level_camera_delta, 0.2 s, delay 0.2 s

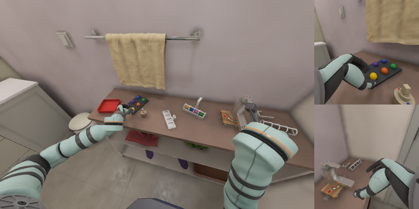R 324 334 192, 19 71 68, 96 1 -28, 40, tips 12 3 105, 13 75 105, 5 36 62. L -191 464 434, 42 70 58, 69 16 -70, 31, tips 12 -18 104, 18 -61 105, 4 -61 105. Base. Camera 521, -4 70 71, 100 6 0

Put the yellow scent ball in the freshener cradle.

R500500500500500500501t500500500i500500500m500500500 L500511524499500500501t500500500i500500500m500500500 B500500500
